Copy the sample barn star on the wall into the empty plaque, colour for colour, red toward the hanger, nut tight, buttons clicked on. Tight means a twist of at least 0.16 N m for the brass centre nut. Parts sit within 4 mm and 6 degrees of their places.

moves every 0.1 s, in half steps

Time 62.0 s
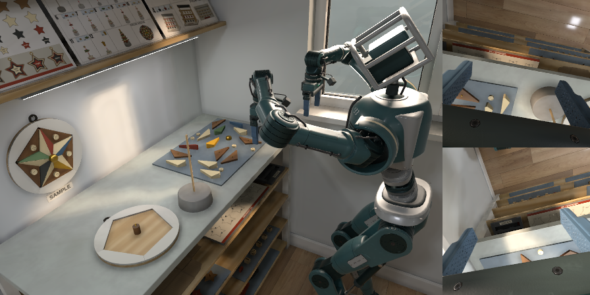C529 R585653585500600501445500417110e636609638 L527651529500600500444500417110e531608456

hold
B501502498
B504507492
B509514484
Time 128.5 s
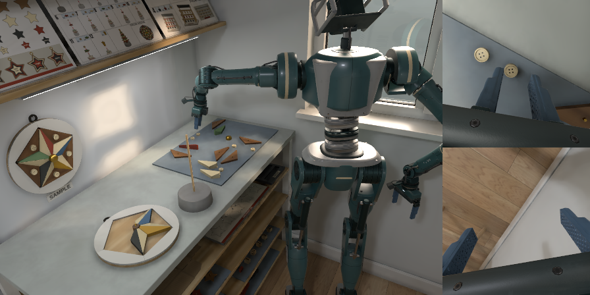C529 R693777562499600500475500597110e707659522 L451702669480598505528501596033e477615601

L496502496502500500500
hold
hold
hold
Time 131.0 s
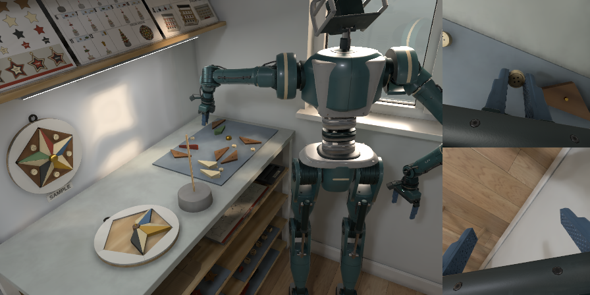C529 R692776561500600500475500597110e707659522 L462703682481598508541500591020e481616611

L571510592500524500500e546516574
L557514569500518500500e541516560
L536508546502512500500
L515504521502506500500
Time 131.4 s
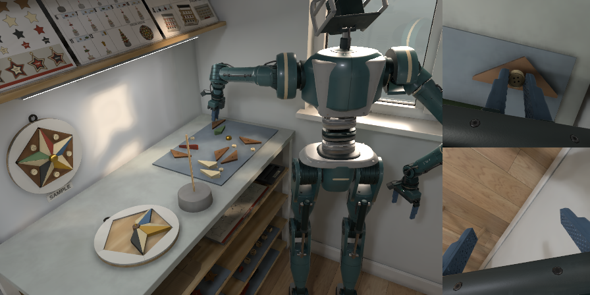C529 R692776561500600500475500597110e707659522 L474705697482598511553500585020e490619624

L506502506
hold
hold
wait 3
L498498500
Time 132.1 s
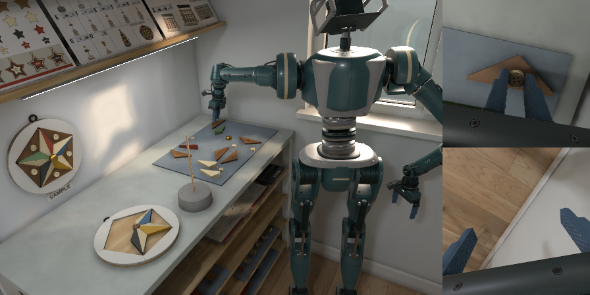C529 R692776561500600500475500597110e707659522 L474705698482598512554500584020e490619625

hold
L498500500
hold
hold
L502506500
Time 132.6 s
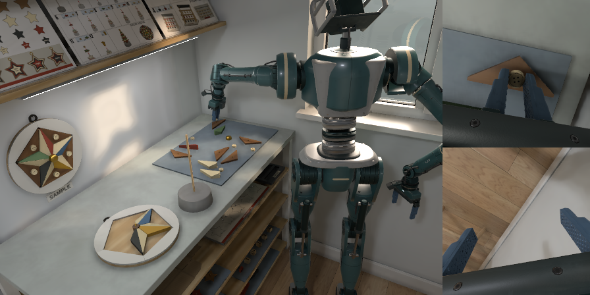C529 R692776561500600500475500597110e707659522 L474705698482598512554500584020e490619625

L504512498
L502514498
L502514500
L500512500
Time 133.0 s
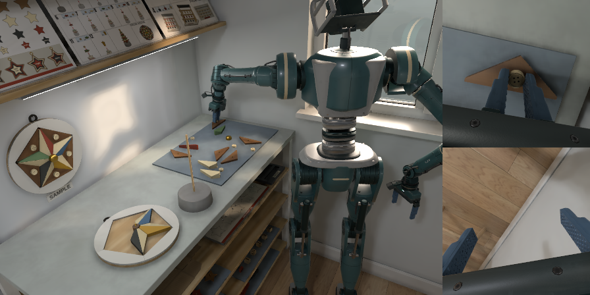C529 R692776561500600500475500597110e707659522 L474708698482598512554500584020e491620625

L500512500
L500512500
L500514500
L500512500
